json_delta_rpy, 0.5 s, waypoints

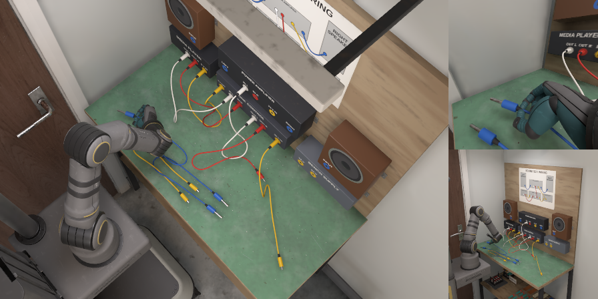R 397 240 38, -31 60 -73, 89 46 0, 0, tips 15 31 90, 16 44 92, 5 36 55. Base. Camera 86 -510 1593, 26 28 -92, 73 -68 0

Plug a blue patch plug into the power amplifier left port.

{"arm": {"position": {"x": 5.8, "y": -2.6, "z": 4.0}, "rotation": {"roll": 0.4, "pitch": -0.2, "yaw": -0.5}, "grip": 0.01, "thumb": {"thumb_x": 1.0, "thumb_y": 9.0, "thumb_z": -4.1}, "index": {"index_x": 2.1, "index_y": -8.1, "index_z": -5.2}, "middle": {"middle_x": 0.0, "middle_y": 1.0, "middle_z": -1.8}}, "base": {"forward": 0.0, "left": 0.2, "turn_left": 0.0}}
